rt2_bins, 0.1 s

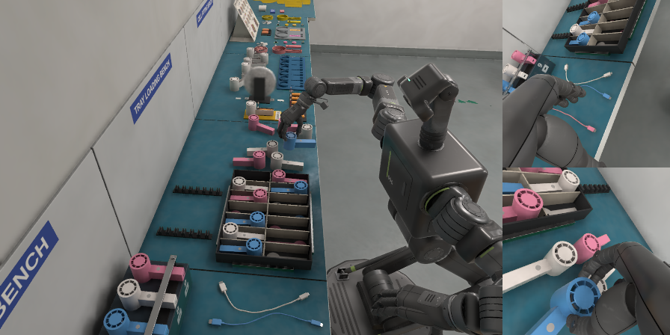R 347 -438 897, 0 0 -100, 94 33 0, 43, tips 16 16 124, 24 74 125, 6 74 125, -10 40 62, -21 39 56. L 275 439 1031, 0 0 -100, -62 78 0, 96, tips 15 12 123, 21 -106 124, 4 -106 125, -13 -107 122, -28 -104 102. Base. Camera 633 759 1736, -8 -77 -64, -100 10 0

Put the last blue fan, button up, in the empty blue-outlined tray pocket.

0 129 140 133 127 128 153 180 128 128 128 128 128 128 128 128 128 128 128 127 128 128 128 128 128 128 128 128 128 0 128 128 128 128 128 128 128 128 128 128 128 128 128 128 128 128 128 128
